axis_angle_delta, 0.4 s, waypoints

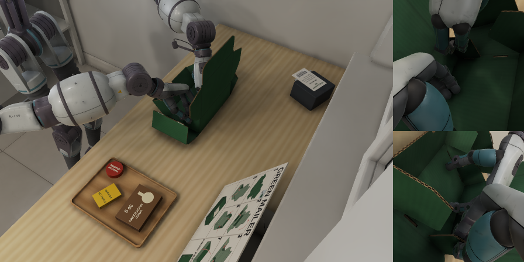R 641 -36 58, 58 -17 -80, 27 96 -1, 0, tips 16 48 152, 29 64 155, 7 66 152. L 635 99 22, 3 2 -100, -56 83 -1, 82, tips 20 -6 153, 29 -109 154, 6 -108 154. Base. Camera 945 -738 928, -23 59 -78, 92 39 2

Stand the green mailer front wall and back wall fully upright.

right position: 0.5 -0.3 -1.9; rotation: -0.38 0.92 -0.03 1.6; thumb: 0.8 2.8 -1.2; index: 0.0 -2.1 -0.9; middle: 0.0 -0.7 -0.3
left position: -1.6 1.4 4.3; rotation: -0.12 -0.30 0.95 8.2; gripper: 8.4; thumb: 0.2 0.0 0.0; index: 0.1 -0.1 0.0; middle: 0.0 -0.2 0.0
